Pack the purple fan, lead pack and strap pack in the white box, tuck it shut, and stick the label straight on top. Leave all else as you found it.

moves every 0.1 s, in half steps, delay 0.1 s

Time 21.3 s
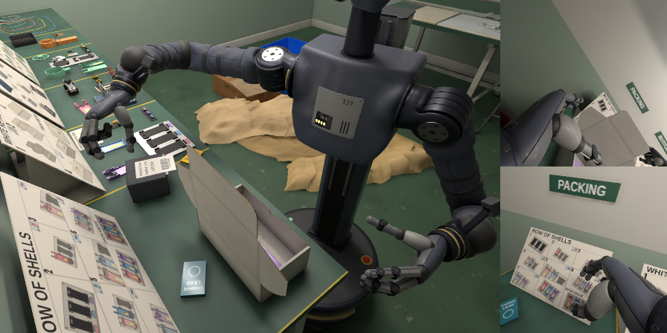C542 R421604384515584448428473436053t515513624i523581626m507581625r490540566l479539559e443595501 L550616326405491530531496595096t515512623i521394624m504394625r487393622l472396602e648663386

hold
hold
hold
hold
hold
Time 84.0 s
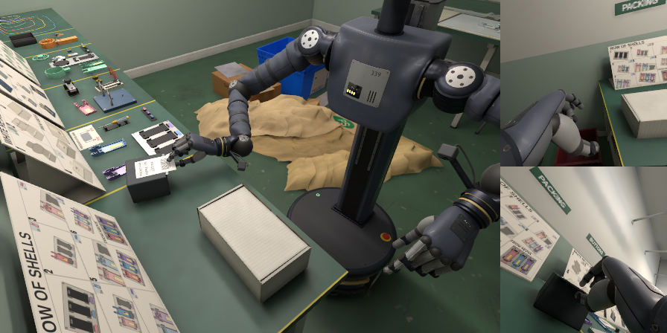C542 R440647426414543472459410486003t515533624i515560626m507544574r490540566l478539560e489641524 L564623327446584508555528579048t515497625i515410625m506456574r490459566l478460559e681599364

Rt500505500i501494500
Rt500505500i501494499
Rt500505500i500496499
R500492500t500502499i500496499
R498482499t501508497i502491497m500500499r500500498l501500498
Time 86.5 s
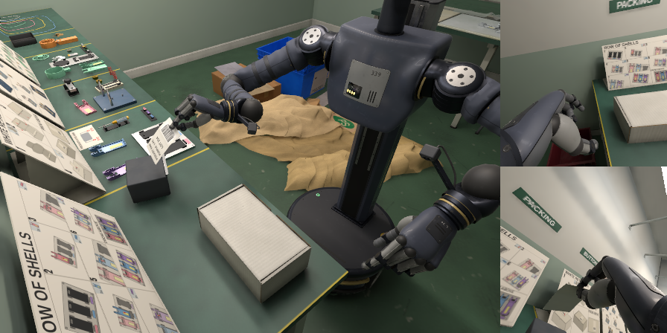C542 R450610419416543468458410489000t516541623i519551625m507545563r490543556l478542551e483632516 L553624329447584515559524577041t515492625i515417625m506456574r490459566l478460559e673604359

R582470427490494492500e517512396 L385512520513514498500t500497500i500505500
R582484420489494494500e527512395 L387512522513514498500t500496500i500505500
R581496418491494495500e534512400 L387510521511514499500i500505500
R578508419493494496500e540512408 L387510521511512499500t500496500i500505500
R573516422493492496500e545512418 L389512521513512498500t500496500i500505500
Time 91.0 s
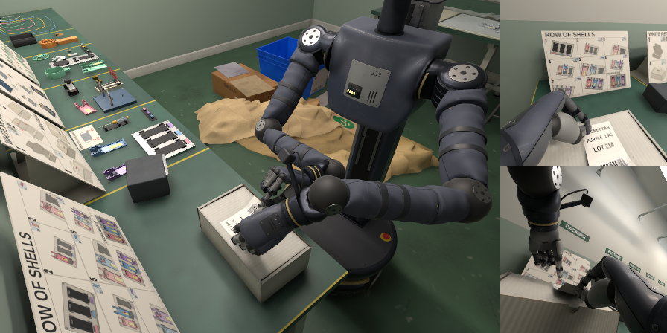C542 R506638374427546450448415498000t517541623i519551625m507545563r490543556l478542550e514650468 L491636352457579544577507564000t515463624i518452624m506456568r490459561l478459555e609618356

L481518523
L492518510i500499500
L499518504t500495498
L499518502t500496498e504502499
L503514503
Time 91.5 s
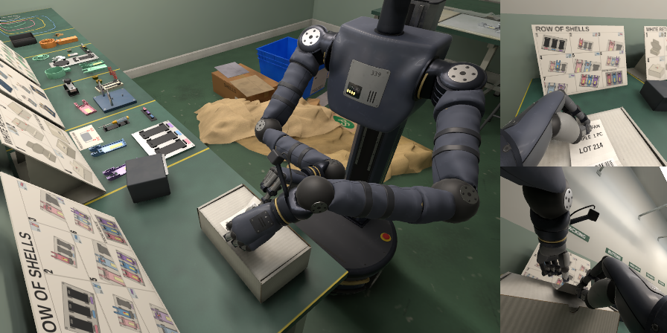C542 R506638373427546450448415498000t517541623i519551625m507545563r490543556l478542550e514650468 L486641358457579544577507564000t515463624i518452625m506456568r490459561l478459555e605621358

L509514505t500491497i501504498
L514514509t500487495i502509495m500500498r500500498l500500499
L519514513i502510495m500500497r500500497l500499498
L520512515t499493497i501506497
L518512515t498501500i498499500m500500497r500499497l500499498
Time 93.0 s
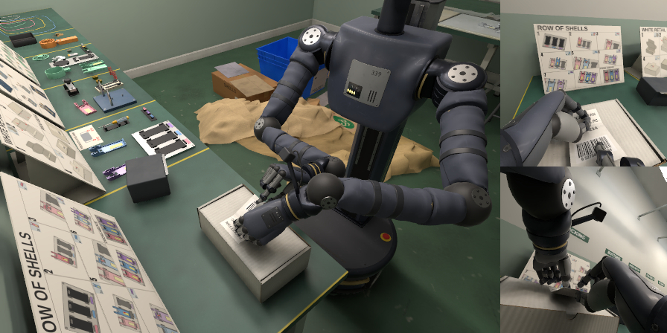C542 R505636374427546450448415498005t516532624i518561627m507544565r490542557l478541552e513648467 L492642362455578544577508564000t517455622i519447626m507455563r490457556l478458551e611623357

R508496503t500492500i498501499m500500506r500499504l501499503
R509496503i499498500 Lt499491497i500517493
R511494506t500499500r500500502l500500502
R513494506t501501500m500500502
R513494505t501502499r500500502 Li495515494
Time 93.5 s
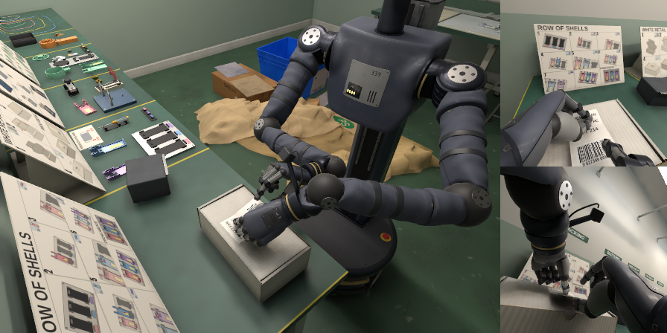C542 R506635374426545450448414498017t515522625i515565626m507543573r490541563l478539557e513648468 L492642362456578544577508564000t519456622i525449626m507455563r490457556l478458551e612623357

R515494505t500503499r500500502l500500502
R514494507t500504499
R509496505t500504500 Li495514494
Rt500504500r500499501l501500501 Lt498495498i495511496m500500498r500499499l500499499
R498502499 Lt497502500i494504498m500500499r500500499
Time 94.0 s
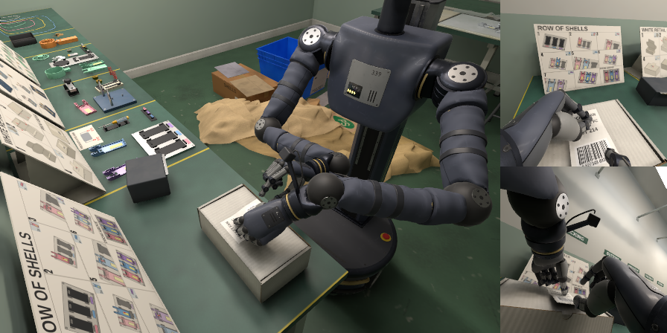C542 R508634376427545449448414498012t515526624i515565626m507543574r490541565l478539559e513649468 L492642362455578544577508564000t518455622i523448626m507455563r490457556l478458551e611623357

Lt498498498i498510496m500501502r500501501l501501501
Lt498493497i500515494
Lt499492497i502516494m500500501r500500501l500501501
hold
R499502497 Li497515494r500499499l500499499
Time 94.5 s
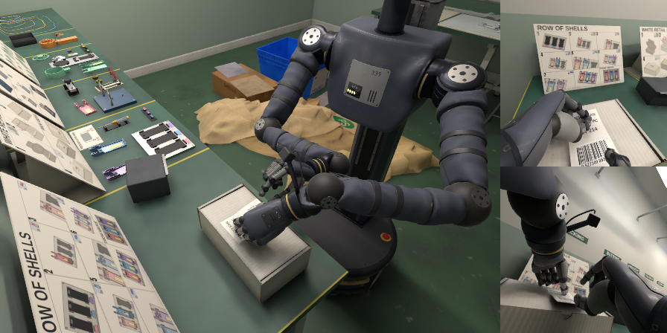C542 R509634376427546450448414498011t515528624i515565626m507543574r490540566l479539560e513649468 L492642362456578544577508564000t518455621i525449626m507455564r490457557l478459552e611623357

R497502497 Lt498492497m500500499
hold
R499502497
Lt499491498i496516493
Lt499492498i497515494
R501502503 Lt499493497
R510500508 L501514498t498496497i498512495m500499499r500500499l500500499
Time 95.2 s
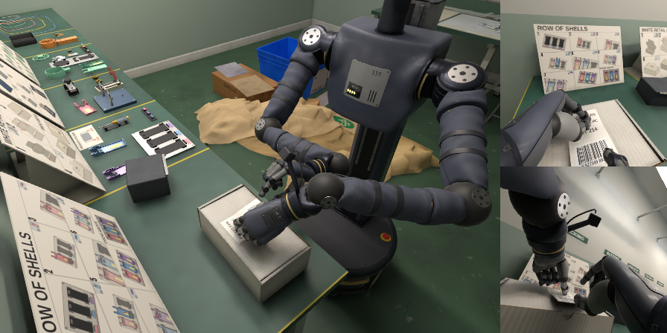C542 R508634375427545450448414498011t515528624i515565626m507543574r490540566l479539560e514649467 L492642362455578544577508564000t517455622i521447626m507455563r490457556l478458551e611623357

R516496514 L500512500t498494496i495513494m500500499
R516494522 L500508500t498495497i496511495m500500499
R512490534 L503508499t497504501i497503499m500500499
R505484546 L509508503i498502499m500500502r500500502l501500502
R496480560e490522541 L516506508m500501504r500501503l501501503
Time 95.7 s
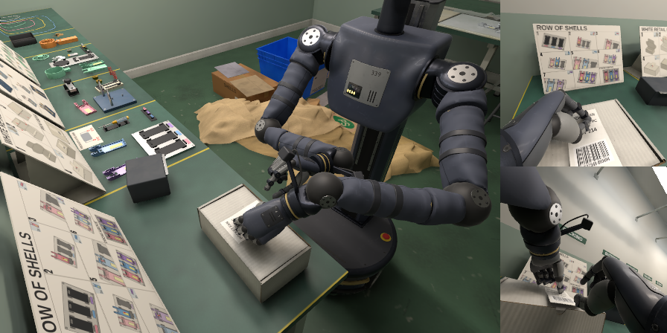C542 R512633380427546450448415498011t515528624i515565626m507543574r490540566l479539560e514651470 L492642362456578544577508564000t516455621i522448626m507455562r490457555l478458550e611623357

R484476571 L521508513t498501499i500508497m500501505r500501504l501501504
R472472577 L522508516t499495498i501514495m500501502r500501502l500501502
R456468584e480522576 L522508516t500493498i501515494m500500499r500500499l500500499
R451470581e499534584 L522508516i500514494l500499498
R462476563e496520562 L521506518i498514494m500499498r499499498
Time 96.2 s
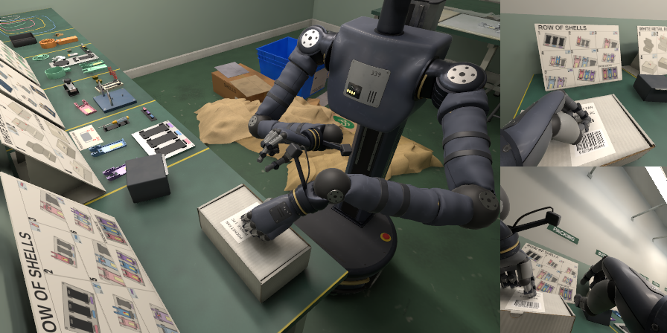C542 R508626398427546449448415498011t515528624i515565626m507543574r490540566l479539560e508656485 L496642365456578544577508564000t515455620i521449626m507456566r490458559l478459554e616624356

R476484538e488502536 L522506516t499507503i494499500m499501510r500502509l501502507
R488494515 L521506513t499507503r500502509
L521508513
L522508516
L524508517l500500501
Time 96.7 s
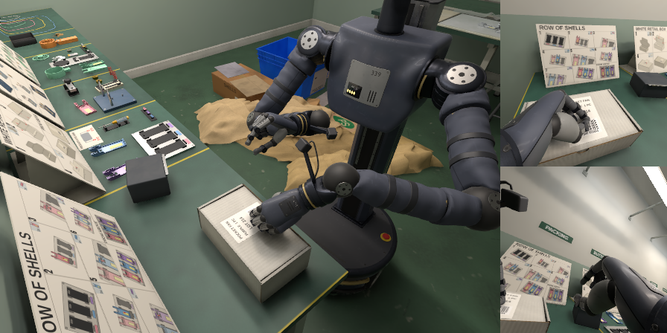C542 R501622410427546449448415498011t515528624i515565626m507543574r490540566l479539560e507658495 L502642369456578543577508564000t515455621i518446626m506457573r490460565l479461558e621625356

L522508516t500505502
L518508515t500506502i500505499
Lt501501500i501510497m501500498r500500498l500500498
Lt501495498i502516494m501500497r500500497
L502508501t501493497i502516493m500500497r500500497l501500497
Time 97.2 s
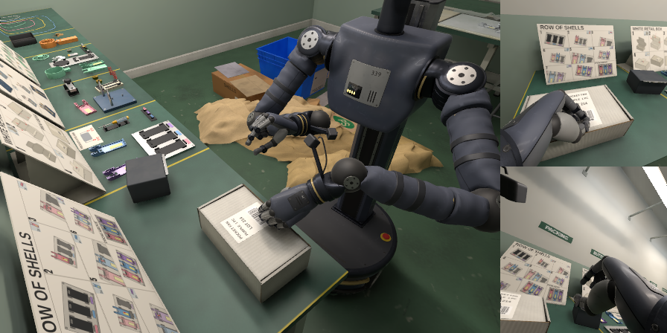C542 R501622410427546450448415498011t515528624i515565626m507543574r490540566l479539560e507658494 L507642373456578544577508564000t515457622i517447626m506457574r490460566l479461559e625626355

Lt501493498i501516493m500500497r500500497l501499497
Li501515494m500500497r500500497
Lm500500497r500500497l501500498
R502500501 Lm500500497r500500497l500500498
Lm500500497l500500498
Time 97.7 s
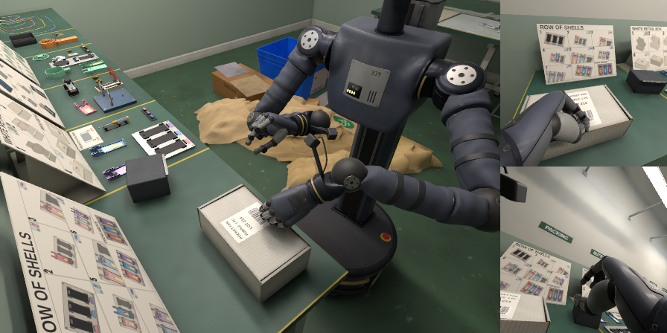C542 R501622410427546450448415498011t515528624i515565626m507543574r490540566l479539560e507658494 L507642373456578544577508564000t515456622i516448626m506457569r490460561l479460555e625626355

Lm500500497r500499497l500500498
Lm500500497l500499498
Lm500500497
R498500499t500498501i500503500 Lm500499498r499499498
R490494505503500497500t500489501i500511500 L501486498l500499499
R477488511511500491500t500481500i500519499 L501460498m500499499
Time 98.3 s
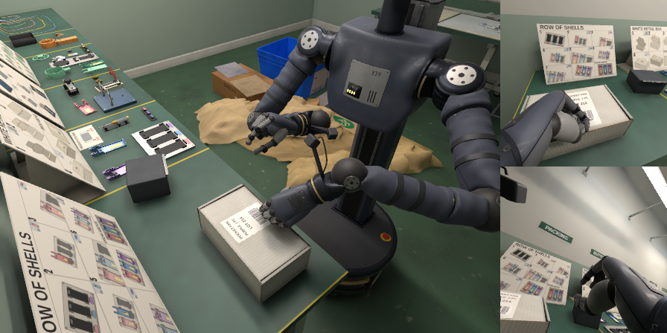C542 R501622411427546450448415498011t515528624i515565626m507543574r490540566l479539560e507658494 L507642373456578544577508564000t515456622i517448626m506456564r490459557l479459552e625626355

R452490522523500482500t500475500i500525500 L506438496497498501500t502501500i501505498m500500501r500500501l500500501e498466487
R429500535533498471500 L518436489496496501500t501521503i498482502m500501506l501501504
R414510549538496464500i500510500e459472539 L542446470494492500500t501538503i498463501m500500506r500501506l501502507
R408514557537494460500e455468550 L566462451491490501500t501538502i498460500m500502508l500501504
R409516562529490457500e462470563 L583476436489488501500t500525499m500502504
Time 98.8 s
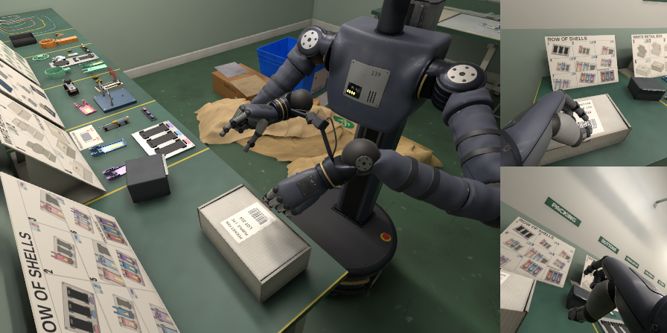C542 R486622419440570462432430479051t515501625i515593626m507543574r490540566l479539560e500653500 L511629370455580540574509566015t515475625i515434627m506456568r490459559l479460555e628618352

R410516564520486454500 L592486430489488501500i500489498m500500505r500500502l500500502
R410512571508480452500 L594492429489490501500r500500502l501501503
R410504573495474454500 L595494427491490501500t500501500r500500502
R416492566480472459500 L593494426491490501500r500500502
R424484554471472469500 L593496426489490501500r500500502
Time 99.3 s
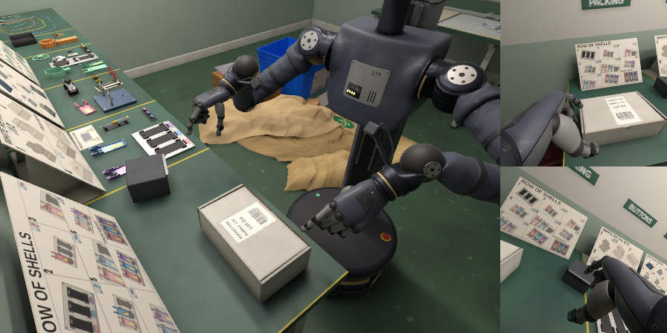C542 R462627437481593467416468457053t515500625i515593626m507543574r490540566l479539560e493647521 L536625350450582526566517573053t515500624i515407625m506457574r490459564l479461559e655612353

R442486539469476479500 L594498429489488501500
R460490524475484487500 L592496430489488501500
R479494512486492493500 L575494441489488501500
L555496456492490499500
L531498477496494501500
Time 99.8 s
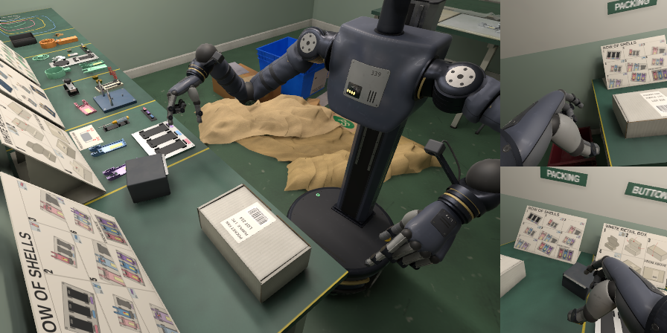C542 R449623446506584446419473448053t515500625i515593626m507543574r490540566l479539560e496648531 L560623330447584512558526577053t515500625i515407625m506456575r490459566l479461560e678601362

L511498491
hold
hold
hold
hold
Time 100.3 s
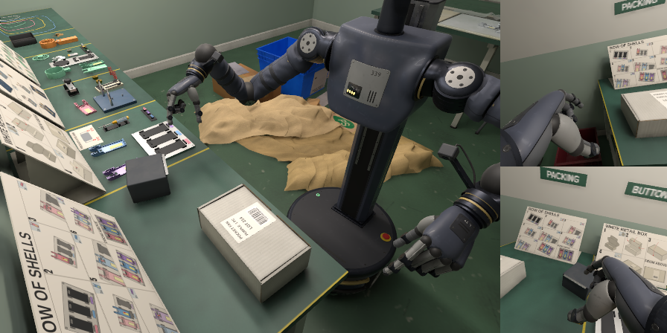C542 R449623446507584446419473448053t515500625i515593626m507543574r490540566l479539560e496648531 L564623327446584509556527578053t515500625i515407625m506456575r490459566l479461560e681599364

hold
hold
hold
hold
hold
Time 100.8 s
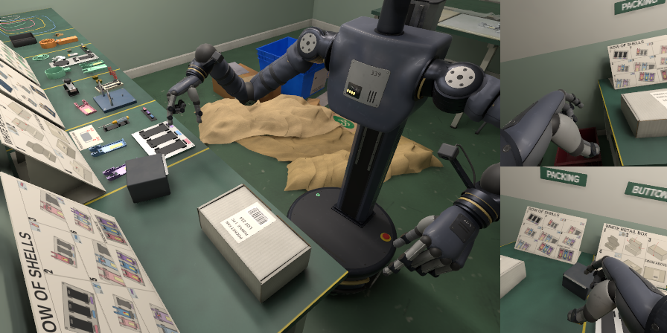C542 R449623446507584446419473448053t515500625i515593626m507543574r490540566l479539560e496648531 L564623327446584509556527578053t515500625i515407625m506456575r490459566l479461560e681599364

done
